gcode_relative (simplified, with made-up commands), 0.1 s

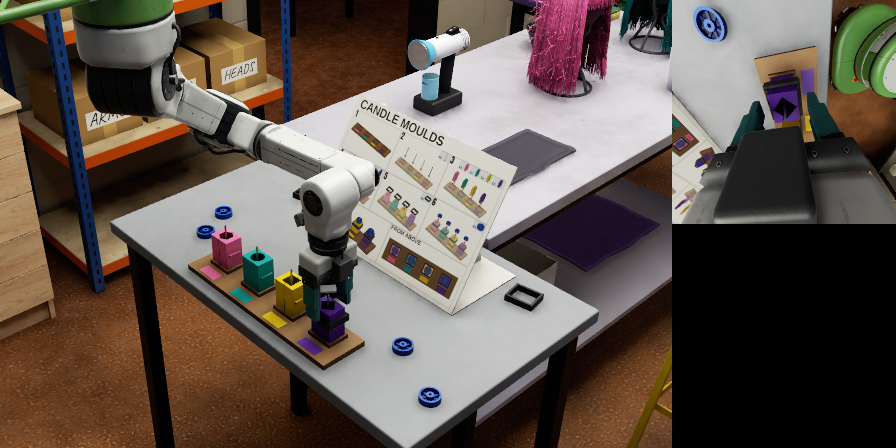R 567 -169 945, 0 0 -100, -100 -1 0, 63. Base. Camera -291 -1131 1944, 57 62 -54, 74 -67 0

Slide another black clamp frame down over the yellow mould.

G91 G1 X6.4 Y6.3 Z13.9 A0.0 B0.0 C2.9 S66.6
